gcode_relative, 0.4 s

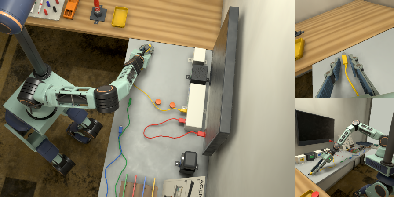R 235 594 23, -17 77 -61, 98 21 0, 29. Base. Camera 735 -241 1721, -18 32 -93, 83 56 3

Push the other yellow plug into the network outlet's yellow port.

G91 G1 X-0.1 Y0.5 Z-1.6 A0.3 B-0.1 C0.1 S19.3
